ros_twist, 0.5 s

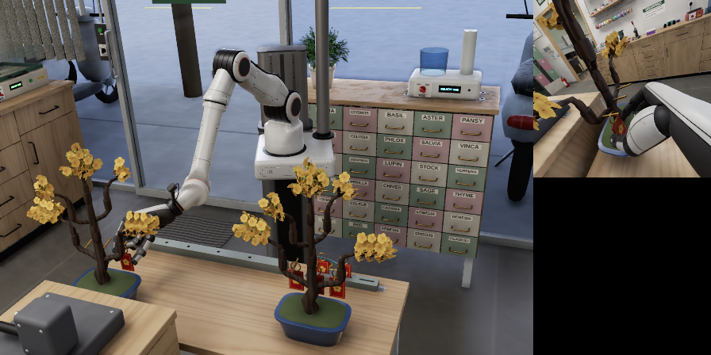R 672 -462 142, 77 -25 -59, -30 -95 0, 20, tips 23 39 177, 22 96 178, 9 64 89, -15 61 79, -31 60 72. Base. Camera 2030 72 1033, -90 -7 -43, -5 100 -6

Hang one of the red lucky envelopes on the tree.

twist: {linear: {x: 0.001, y: -0.001, z: -0.003}, angular: {x: 0.00, y: 0.00, z: 0.00}}
gripper: {position: 0.025}
thumb: {thumb_x: -0.003, thumb_y: -0.034, thumb_z: 0.007}
index: {index_x: -0.003, index_y: 0.032, index_z: 0.006}
middle: {middle_x: 0.000, middle_y: 0.000, middle_z: 0.000}
ring: {ring_x: 0.000, ring_y: 0.000, ring_z: 0.000}
little: {little_x: 0.000, little_y: 0.000, little_z: 0.000}
cmd_vel: {linear: {x: 0.000, y: 0.000}, angular: {z: 0.000}}
